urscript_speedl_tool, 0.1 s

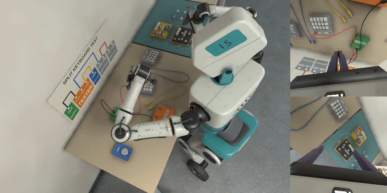R 128 1037 1027, -27 91 31, -24 -37 90, 128. L -241 1036 648, -44 87 23, -12 20 -97, 8. Base. Camera 2017, -12 87 48, 99 14 0

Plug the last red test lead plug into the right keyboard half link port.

speedl(in_tool([0.000, 0.000, 0.000, 0.00, 0.00, 0.00]), a=5) # right
rq_move(0) # right
speedl(in_tool([-0.050, -0.061, 0.077, 0.04, -0.07, 0.10]), a=5) # left
rq_move(255) # left
set_base([0.000, 0.000, 0.00])
